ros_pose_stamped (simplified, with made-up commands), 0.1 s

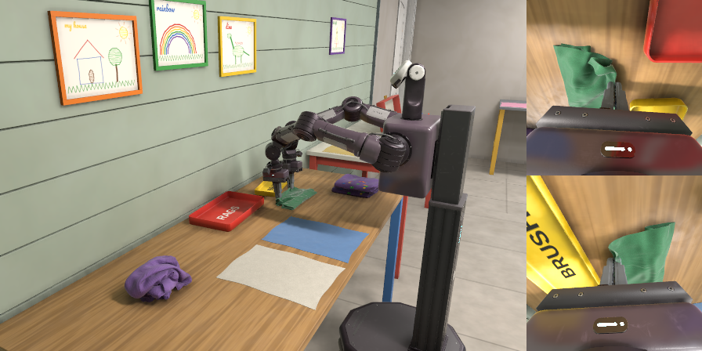R 595 -80 814, -11 8 -99, -99 0 11, 2. L 585 57 812, -10 -9 -99, 99 0 -10, 2. Base. Camera -280 1641 1486, 49 -82 -31, -86 -51 0
right_pose: {position: {x: 0.5950, y: -0.0801, z: 0.8135}, orientation: {x: 0.703, y: -0.708, z: -0.068, w: 0.008}}
right_gripper: {position: 0.0018}
left_pose: {position: {x: 0.5853, y: 0.0570, z: 0.8121}, orientation: {x: -0.705, y: -0.706, z: 0.067, w: 0.005}}
left_gripper: {position: 0.0019}
base: {forward: 0.0000, left: 0.0000, turn_left: 0.000}

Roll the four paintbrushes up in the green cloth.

right_pose: {position: {x: 0.5944, y: -0.0802, z: 0.8076}, orientation: {x: 0.702, y: -0.707, z: -0.081, w: 0.023}}
right_gripper: {position: 0.0000}
left_pose: {position: {x: 0.5853, y: 0.0577, z: 0.8073}, orientation: {x: -0.703, y: -0.706, z: 0.083, w: 0.022}}
left_gripper: {position: 0.0040}
